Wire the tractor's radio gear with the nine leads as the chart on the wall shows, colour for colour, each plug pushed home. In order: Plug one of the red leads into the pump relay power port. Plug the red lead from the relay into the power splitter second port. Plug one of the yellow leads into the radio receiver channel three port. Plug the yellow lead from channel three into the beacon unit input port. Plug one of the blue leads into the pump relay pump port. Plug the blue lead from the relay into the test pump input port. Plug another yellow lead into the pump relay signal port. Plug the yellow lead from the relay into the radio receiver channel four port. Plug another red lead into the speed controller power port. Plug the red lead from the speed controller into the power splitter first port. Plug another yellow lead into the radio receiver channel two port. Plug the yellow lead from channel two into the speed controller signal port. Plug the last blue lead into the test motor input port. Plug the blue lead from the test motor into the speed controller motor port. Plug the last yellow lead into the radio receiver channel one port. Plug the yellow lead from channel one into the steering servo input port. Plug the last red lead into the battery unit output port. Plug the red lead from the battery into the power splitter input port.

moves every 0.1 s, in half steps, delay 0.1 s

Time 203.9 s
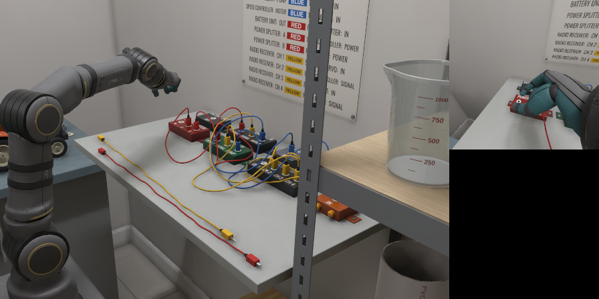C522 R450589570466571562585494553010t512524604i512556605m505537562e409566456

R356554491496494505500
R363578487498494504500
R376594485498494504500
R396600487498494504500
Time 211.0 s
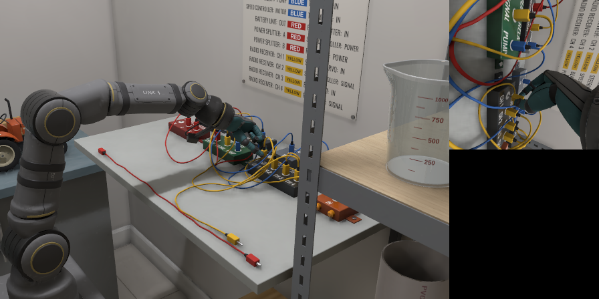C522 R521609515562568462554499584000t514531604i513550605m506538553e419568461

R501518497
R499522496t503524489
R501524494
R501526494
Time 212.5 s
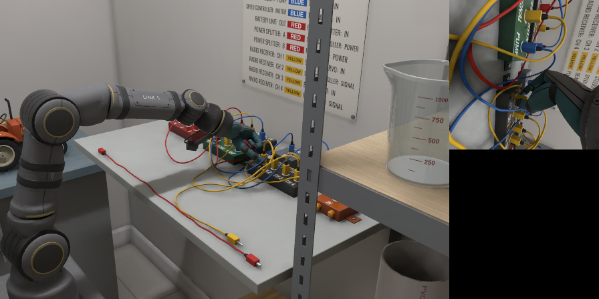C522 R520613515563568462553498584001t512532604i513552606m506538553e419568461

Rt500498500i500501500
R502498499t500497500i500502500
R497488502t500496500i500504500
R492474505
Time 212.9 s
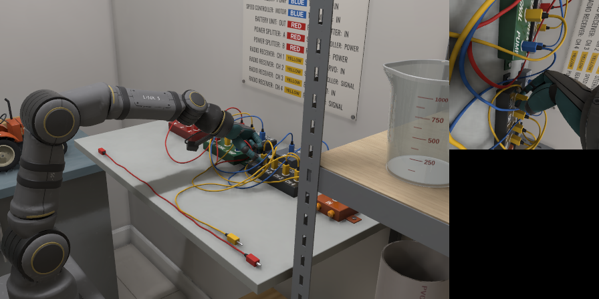C522 R521613515563568462554498584005t511529604i513554606m506538553e419568461

R485448510t501497500i500501499m500499503
R480424510t501497500i500499499m500499506
R488410496500502500500m500498506
R499408477500506500500i500499500
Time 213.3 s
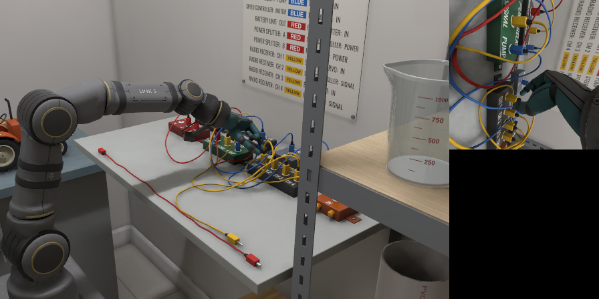C522 R518604516563568462554498584008t512525604i513556605m506537557e417567459

R517420446501508502500m500499503
R531436420499510503500t501499500
R541456390499512503500
R542472370500512500500m500500502
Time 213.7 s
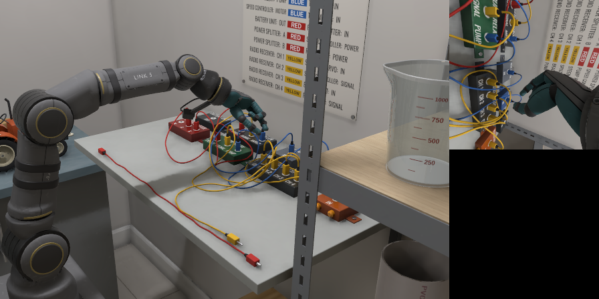C522 R521590507560569459557498582009t513524604i513555605m506535560e417567457

R531486358501512502500
R518496352501512502500m500501501
R497504352501514502500
R475516356499514503500m499501501
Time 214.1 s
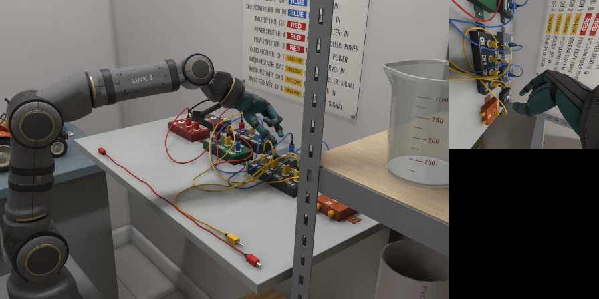C522 R526588482557569455563498578009t513524604i513555605m506536562e412566451

R449536364499512503500
R431556373499512503500
R419576383501512502500
R416592397499514503500
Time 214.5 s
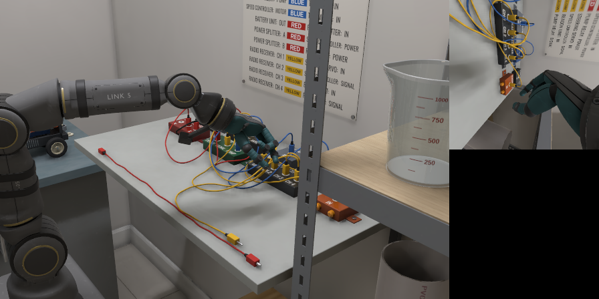C522 R517595458553570451569499573009t513524604i513555605m505536562e397567443

R425600418499514503500
R439596439499512503500
R459584462499510503500
R477568479499508503500
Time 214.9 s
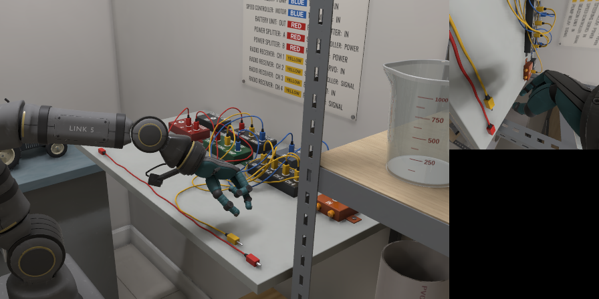C522 R504611444549570448574499568009t513524604i513555605m505536562e385570440

R490548492
R498532497
hold
hold
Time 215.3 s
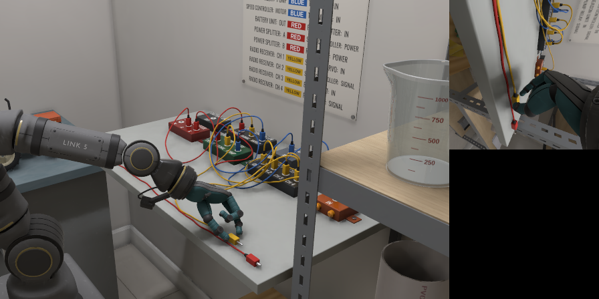C522 R502619442547570446576500565009t513524604i513555605m505536562e385570442

hold
Rt500500501
hold
Rt500501501i500498500
Rt500505500i500496500
R501502502t500506500i500496500
Rt500506500i500496500
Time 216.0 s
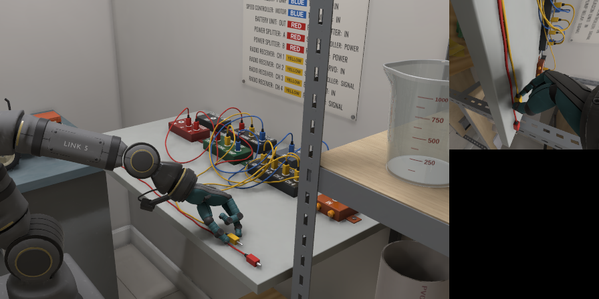C522 R502620442547570446576500565006t513526605i513553605m505536562e385570442

Rt500506500i500495500
Rt500506500i500495500
R503500501t501506498i501495499
R504492499503500501500t502513496i502488496m500500498
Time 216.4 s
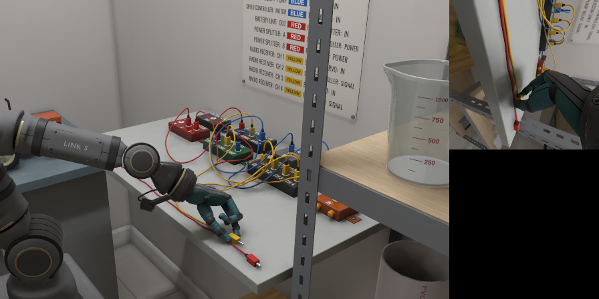C522 R502620443547570446576500565002t512529606i513551606m505536563e385570442

R508480497506502501500t503519493i503482493m501500497
R519456500514510500500
R533434500526518500500m500500497
R555414504539526498500m500500497
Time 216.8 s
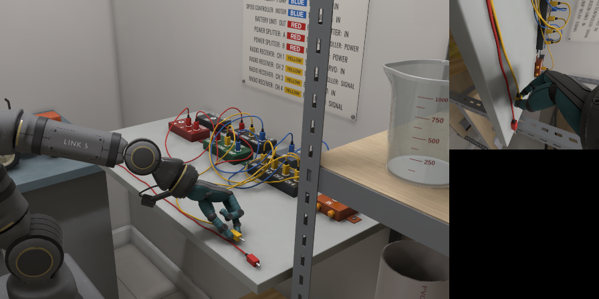C522 R503615443545573449578497563000t512531605i513550606m506537560e387569441

R575404509549532499500
R593404518554536498500
R604414528557538499500m500500497
R609430536557538499500
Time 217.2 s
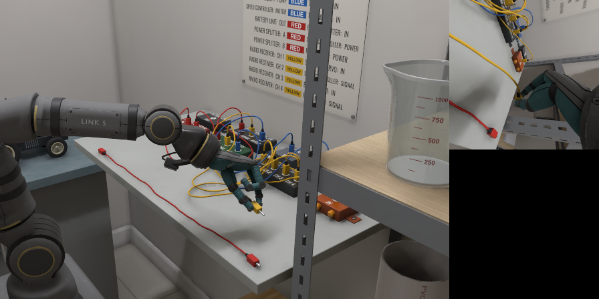C522 R516599445536586464588481543000t512531605i513550606m505537557e401566445

R611444542557538496500
R607460547557538496500m500500498
R605474551557538496500
R603486555557538496500
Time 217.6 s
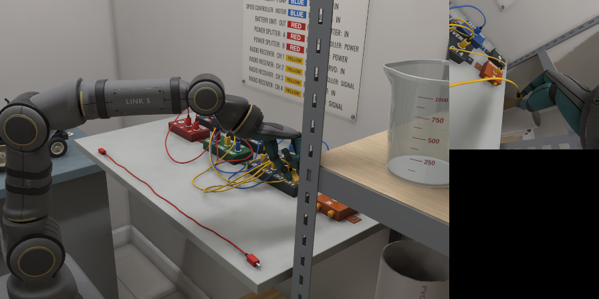C522 R534590453530594488595471513000t512531605i513550606m506537554e421567452

R602496558557538496500m500501499
R599500560557538496500
R597506561557538496500
R595516562556538497500
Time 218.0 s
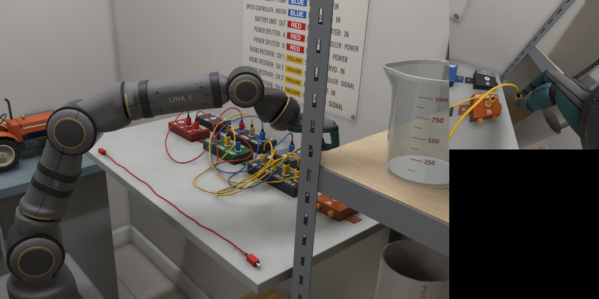C522 R552589464531594513594471481000t512531605i513550606m506538553e438575458

R594530560556538497500
R588548557557538496500
R577562552557538496500
R562568543556536497500
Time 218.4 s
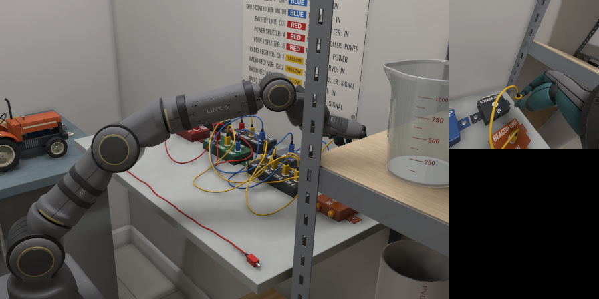C522 R567595475538585536586482452000t512531605i513550606m506538553e453587463

R546564534551534498500
R528550520539526498500
R515534509525518498500
R505518504513508498500
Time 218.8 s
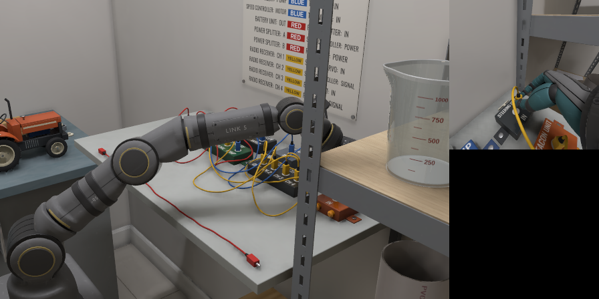C522 R575605481546573550575498434000t512531605i513550606m506538553e456592465

hold
R499500498
hold
hold
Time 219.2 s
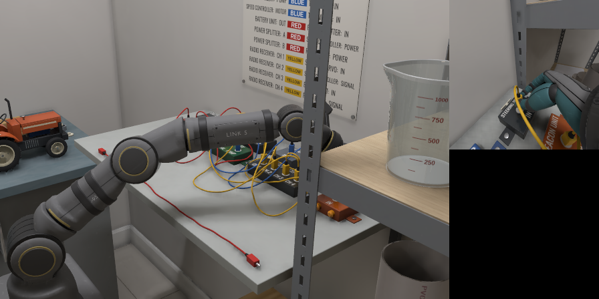C522 R576607482548571552574500432000t512531605i513550606m506538553e456591466

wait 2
R498500501
R499502503501500502500
R499504503
R498506501
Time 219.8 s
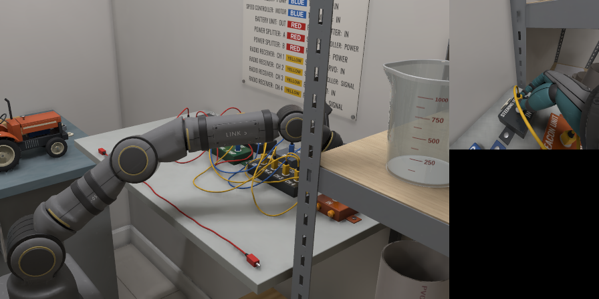C522 R575607482547571552574501432000t512531605i513550606m506538553e456591466

R500510500
R500512500
hold
R500506500
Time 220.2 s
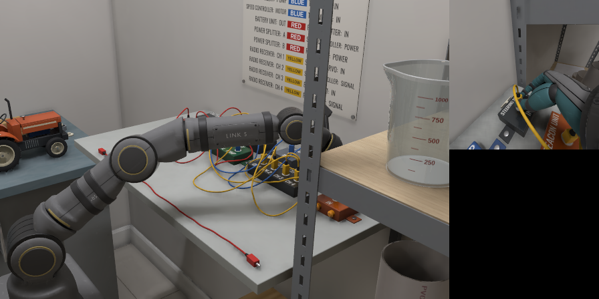C522 R575609482547571552574501432000t512531605i513550606m506538553e455591466

hold
hold
R500506500t503525489i505477489
R498510501t503529486i505473486
R499516503
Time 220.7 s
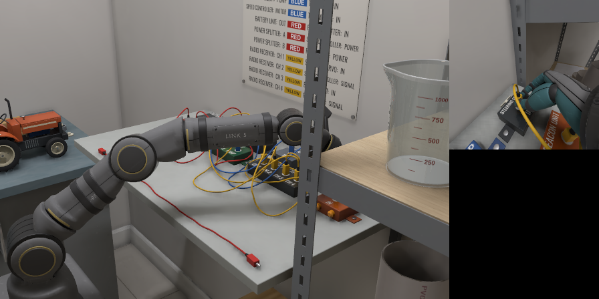C522 R575609482548571552574501432000t512531605i513549606m506538553e455590466

R499522503
R501526504
R501526502
R502528503
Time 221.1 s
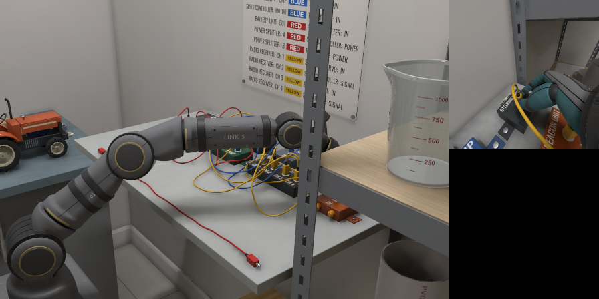C522 R575611482548570553574500432000t513532605i514550606m506538553e454589467

R502530503
R503528505
hold
hold
R503510501499500503500t501515495i501485495
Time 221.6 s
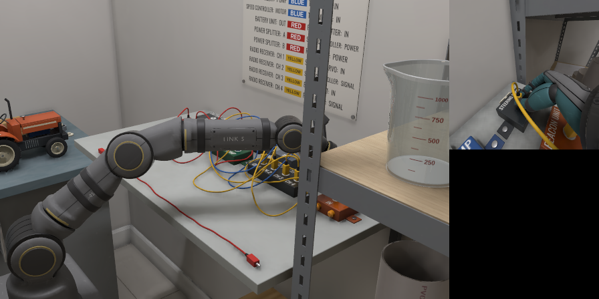C522 R575612482549570553574500432000t513532605i515550606m506538553e454589467

R503502498500500500500t499500500i500499500
R503500498t500499500i500501500
Rt500499500i501501500
Rt500499499i500502499
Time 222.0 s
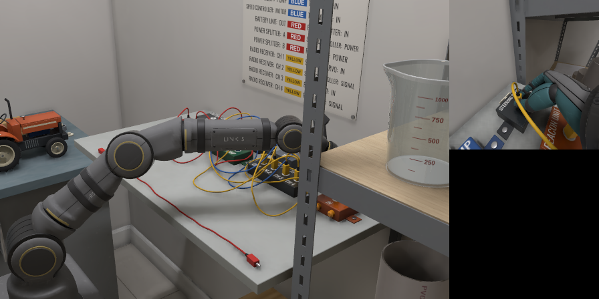C522 R575612482549570553574500432003t513529605i514552606m506538553e454589467

R500498500t500498499i500502499
R497488492t500493499i499505499m500499503
R493474486t500493500i499504500m500499506
R484448472498498501500t500496500i499502500m500498506
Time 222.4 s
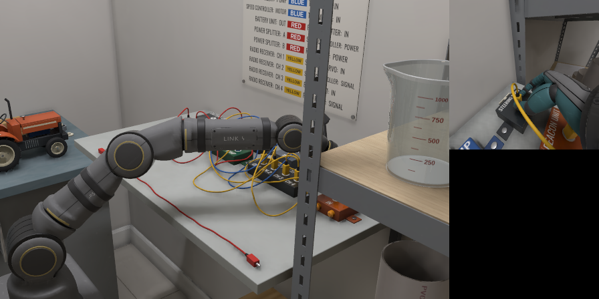C522 R575610481549570553574500432009t513524604i514556605m506537556e453588466

R475428466494496502500m500500505
R463416462482490502500i499499500m500500502
R450418463471482502500m500500502
R432432465457474504500m500500502
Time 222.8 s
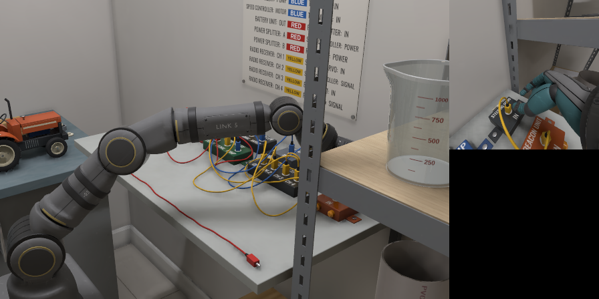C522 R569598475545575549577495436010t513523604i513556605m506536560e450584462

R416448466447468506500
R404466467442464507500
R399480463439464506500
R398490457439464506500
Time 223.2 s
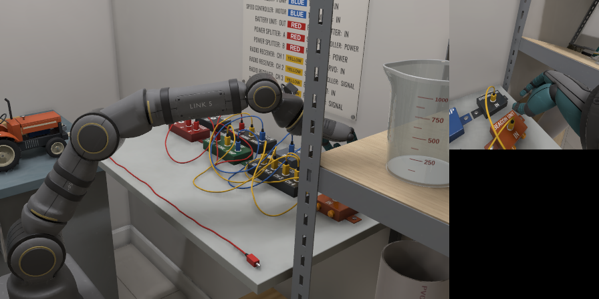C522 R553591468535589530588479457010t513523604i513556605m506536562e436574459

R398496454441464508500
R402498449441464508500
R405502442441464508500
R411506436441464508500
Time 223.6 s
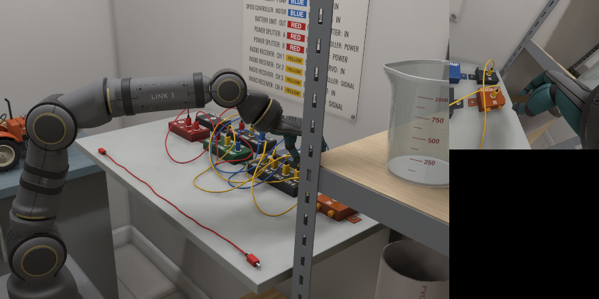C522 R536591458529596503595471487010t513523604i513555605m506536562e420567453

R415512429441464508500
R423526422441466508500
R429544417439466506500
R434568414441466508500
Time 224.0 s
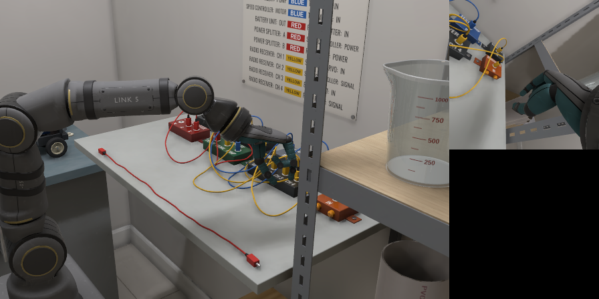C522 R521594444529592475595475517010t513523604i513555605m506536562e406566446

R440586415441464508500
R451596425441464508500
R462596439442466507500
R474584460449472507500
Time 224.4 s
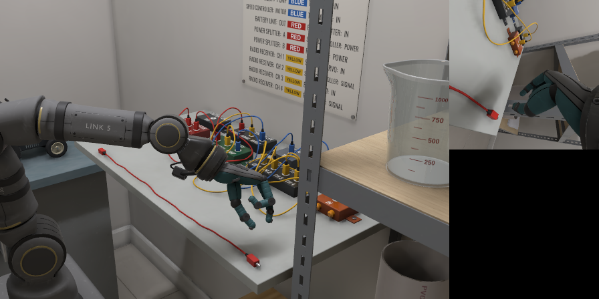C522 R512609429534580450589489543010t513523604i513555605m506536562e396567441

R485568477461478506500
R493548490476486504500
R498532497
R500516500
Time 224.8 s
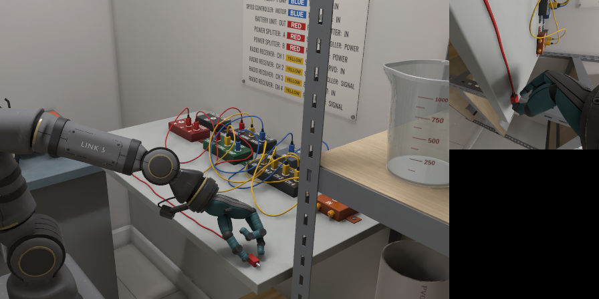C522 R510619426538571440584500553010t513523604i513555605m506536562e395567441

hold
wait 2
R501500502t499502500i500497500
R501502502t499504500i500495500
Rt500504500i501495500
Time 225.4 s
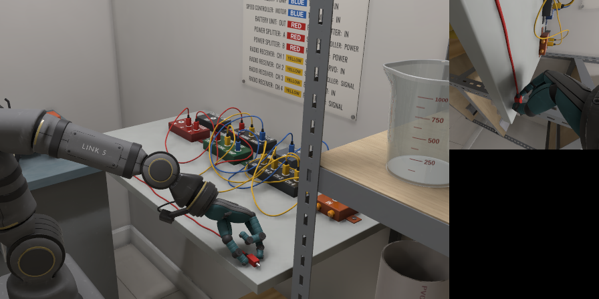C522 R510620426538571440585500553008t513525604i513553605m506536562e395567441

Rt500504500i501494500
Rt500504500i501495500
R501498502t500504500i501494500
R501490502t500502499i500496498
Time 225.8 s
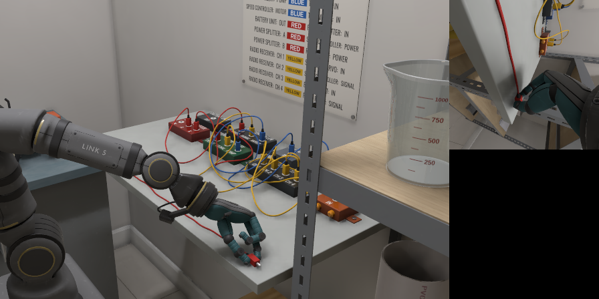C522 R510620426538571440585500553003t513528605i513550606m506536562e395567442

R499480503501500502500t501508497i501491496m500500499
R495456510507500503500t501511496i501489495m500500497
R489436524513502506500t501507498i501494498
R480414542520504509500m500500497
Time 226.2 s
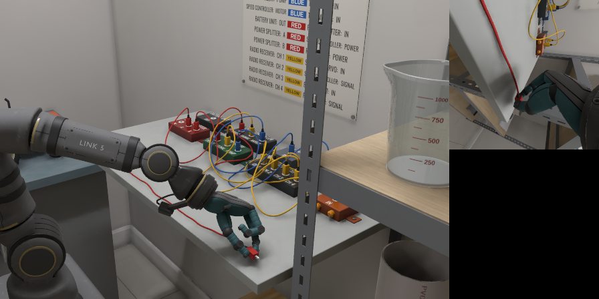C522 R509614428537573442585499553002t513528604i513548605m506537560e393568439

R472404559525504512500m500500497
R461404580528504513500
R452414595529504515500t501508498i501493498m500500497
R443428614529504515500t501509497i502491497
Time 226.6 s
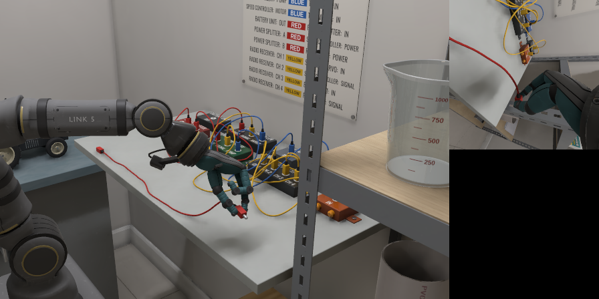C522 R503598441530583454586497551002t513528604i513548605m506537557e391569437

R438442624529504515500t501511496i502490496m500500497
R436460632529504512500t501512496i502488495
R437474634529504512500t501513496i502487495
R438488636529504515500i502486495m500501499
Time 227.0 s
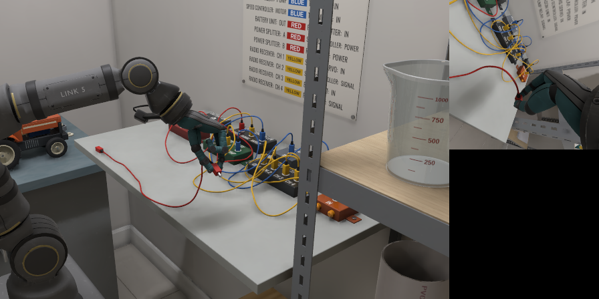C522 R491590463522592468588495548001t513529604i514548605m506537554e389569438

R438494636529504515500m500501499
R441498636529504515500t502513495
R441500636529504515500
R444500637530504514500
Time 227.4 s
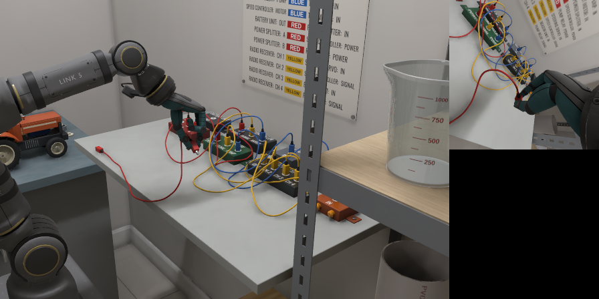C522 R480589487514598483589495545001t513529604i514548605m506538553e389569440

R446500638530504514500
R449500638530504514500
R452502639529504515500
R456502641529504512500
